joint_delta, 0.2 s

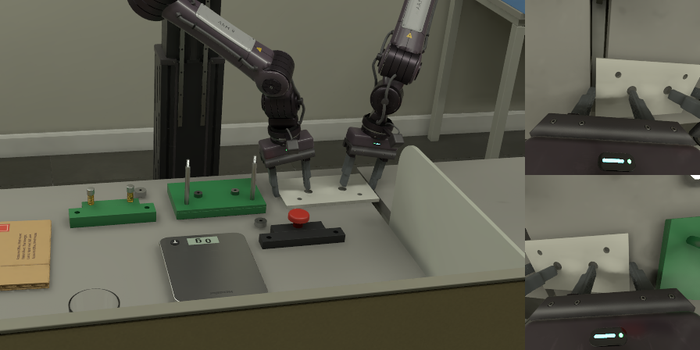R joints 55 -10 -112 54 -47 -15 -28, 359 145 20, 0 19 -98, 0 -98 -19, 61. L joints 64 57 -122 88 -30 -3 -61, 356 303 20, 0 -19 -98, 1 -98 19, 61. Torso joints 870. Base. Camera 1964 -408 917, -85 26 -46, 26 96 7

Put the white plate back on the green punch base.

R508507508523499495507499 L514508495518497504503499 B500500500
